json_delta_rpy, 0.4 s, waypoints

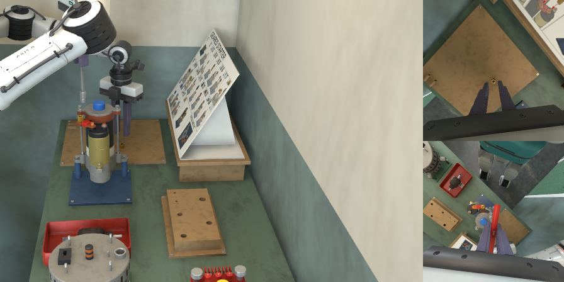R 416 26 364, 0 8 -100, -16 98 8, 14. L 588 153 62, 0 0 -100, 50 -87 0, 26. Base. Camera -68 -1226 846, 52 71 -47, 82 -56 7

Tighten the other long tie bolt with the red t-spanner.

{"right": {"position": {"x": -7.4, "y": -1.6, "z": -1.1}, "rotation": {"roll": 0.0, "pitch": 0.0, "yaw": 0.5}, "grip": 0.00}, "left": {"position": {"x": -0.1, "y": 0.0, "z": 0.1}}, "base": {"forward": -0.2, "left": 0.0, "turn_left": 0.0}}
